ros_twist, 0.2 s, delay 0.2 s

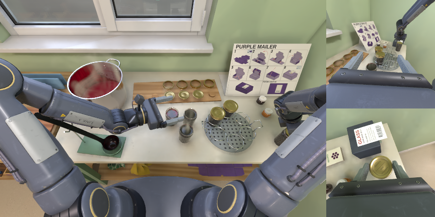R 371 -597 115, -14 -59 -80, -97 22 0, 66. L 403 -47 254, 36 -92 -15, -93 -36 0, 97. Base. Head 0 54. Camera 45 -1 756, 58 0 -81, 0 -100 0

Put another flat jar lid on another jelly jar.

right_twist: {linear: {x: 0.000, y: 0.000, z: 0.000}, angular: {x: 0.00, y: 0.00, z: 0.00}}
right_gripper: {position: 0.078}
left_twist: {linear: {x: 0.000, y: 0.000, z: 0.000}, angular: {x: 0.00, y: 0.00, z: 0.00}}
left_gripper: {position: 0.097}
cmd_vel: {linear: {x: 0.000, y: 0.000}, angular: {z: 0.00}}
head: {pan: 0.00, tilt: 0.00}
